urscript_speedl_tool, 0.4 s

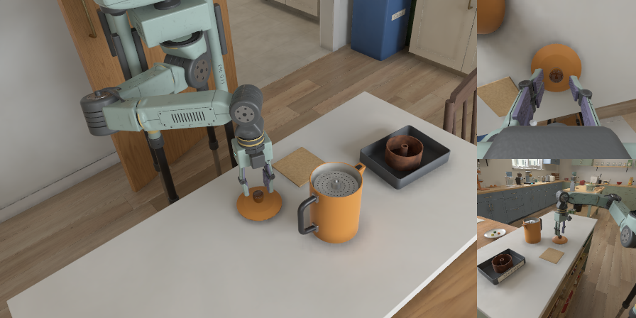R -44 780 779, 0 100 -1, -96 0 -29, 46. Base. Camera 854, -8 66 75, 99 12 0

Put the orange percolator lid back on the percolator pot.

speedl(in_tool([-0.001, -0.001, 0.069, 0.00, 0.00, 0.00]), a=5)
rq_move(156)
set_base([0.000, 0.000, 0.000])
